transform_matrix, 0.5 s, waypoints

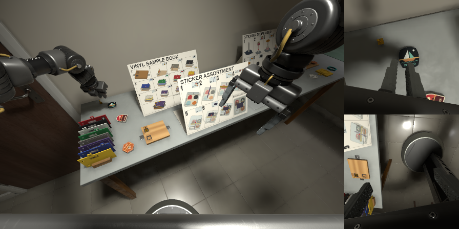R 357 -190 341, -3 15 -99, -75 -65 -8, 110. L 699 407 104, 34 7 -94, 0 -100 -7, 16. Base. Head 0 50. Camera 127 0 617, 64 0 -77, 0 -100 0
right matrix: 0.659 -0.751 -0.026 0.357 -0.740 -0.655 0.153 -0.190 -0.132 -0.082 -0.988 0.341; gripper: 0.110
left matrix: 0.940 -0.002 0.342 0.699 -0.028 -0.997 0.069 0.407 0.341 -0.074 -0.937 0.104; gripper: 0.016
base: 0.000 0.000 0.000
head: 0.002 0.872

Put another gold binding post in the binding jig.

right matrix: 0.659 -0.751 -0.027 0.357 -0.740 -0.655 0.153 -0.190 -0.133 -0.081 -0.988 0.341
left matrix: 0.823 0.380 0.423 0.746 0.334 -0.925 0.182 0.477 0.460 -0.009 -0.888 0.083
base: 0.000 0.000 0.001
